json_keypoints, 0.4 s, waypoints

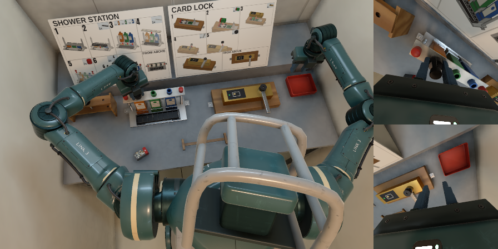R 580 -357 191, 1 0 -100, 0 -100 0, 34. L 487 302 146, 0 -1 -100, 49 -87 1, 31. Base. Camera 8 100 1089, 35 0 -94, 0 -100 0
{"right": {"points": [579.7, -356.8, 310.6, 580.3, -329.8, 190.6, 580.5, -383.8, 190.6]}, "left": {"points": [486.9, 303.1, 266.3, 499.6, 280.0, 146.4, 474.6, 324.5, 146.1]}, "base": [0.0, 0.0, 0.000]}

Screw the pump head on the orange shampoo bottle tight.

{"right": {"points": [580.0, -356.8, 310.4, 580.6, -329.9, 190.4, 580.7, -383.9, 190.4]}, "left": {"points": [487.1, 302.5, 264.0, 479.0, 280.2, 144.2, 495.7, 323.3, 143.9]}, "base": [0.1, -0.1, 0.000]}
